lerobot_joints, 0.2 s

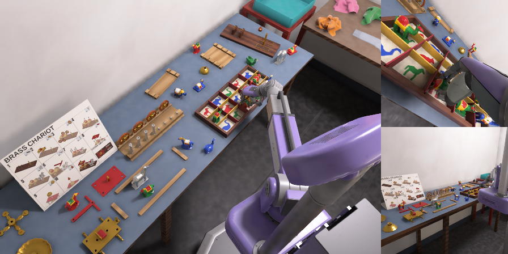R joints 38 78 119 33 -56 -70, 619 -327 53, 2 -7 -100, 96 29 0, 25, tips 15 27 122, 24 66 123, 6 67 123, -8 29 71, -16 30 62. Torso joints 682. Base. Camera -113 593 1405, 46 -35 -82, -55 -84 5
{"j1.pos": 37.8, "j2.pos": 77.7, "j3.pos": 118.6, "j4.pos": 33.4, "j5.pos": -56.0, "j6.pos": -69.7, "grip.pos": 27, "thumb_x.pos": 15.1, "thumb_y.pos": 27.1, "thumb_z.pos": 121.7, "index_x.pos": 23.6, "index_y.pos": 66.4, "index_z.pos": 123.0, "middle_x.pos": 5.8, "middle_y.pos": 67.2, "middle_z.pos": 123.2, "ring_x.pos": -8.1, "ring_y.pos": 28.6, "ring_z.pos": 71.1, "little_x.pos": -15.7, "little_y.pos": 30.0, "little_z.pos": 62.0, "t1.pos": 681.9, "forward.pos": 0.0, "left.pos": 0.0, "turn_left.pos": 0.0}

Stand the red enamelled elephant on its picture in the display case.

{"j1.pos": 37.8, "j2.pos": 77.4, "j3.pos": 119.4, "j4.pos": 33.4, "j5.pos": -55.7, "j6.pos": -69.8, "grip.pos": 11, "thumb_x.pos": 16.6, "thumb_y.pos": 41.5, "thumb_z.pos": 117.2, "index_x.pos": 22.6, "index_y.pos": 58.5, "index_z.pos": 122.0, "middle_x.pos": 5.5, "middle_y.pos": 59.8, "middle_z.pos": 120.9, "ring_x.pos": -8.3, "ring_y.pos": 28.6, "ring_z.pos": 69.3, "little_x.pos": -14.9, "little_y.pos": 30.2, "little_z.pos": 63.4, "t1.pos": 682.0, "forward.pos": 0.1, "left.pos": 0.0, "turn_left.pos": 0.0}
